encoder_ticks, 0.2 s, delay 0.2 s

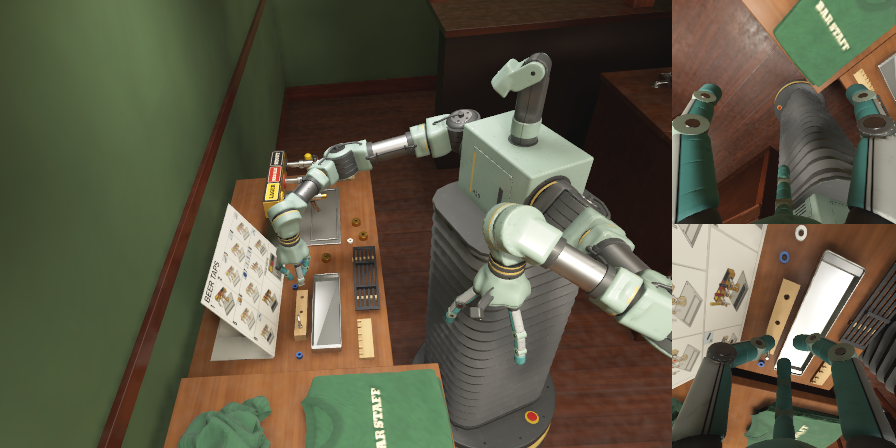R joints 75 27 -78 70 -139 110 36, 597 -189 163, -2 0 -100, -87 49 1, 25, tips 0 -21 146, 18 10 147, -18 10 147. L joints 130 71 -97 121 -116 140 -33, 334 359 450, 0 0 -100, 84 -54 0, 142, tips 0 82 147, 71 -41 147, -71 -41 147. Torso joints 428. Base. Camera 758 808 1204, -22 -73 -65, -93 35 -8
2902,2351,1155,2842,466,3296,2458,25,0,-21,146,18,10,147,-18,10,147,3523,2855,948,3426,723,3645,1674,142,0,82,147,71,-41,147,-71,-41,147,428,0,0,2048

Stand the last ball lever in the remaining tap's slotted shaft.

2878,2186,1152,2623,454,3217,2448,25,0,-21,146,18,10,147,-18,10,147,3523,2854,949,3427,724,3645,1676,142,0,82,147,71,-41,147,-71,-41,147,428,0,0,2048
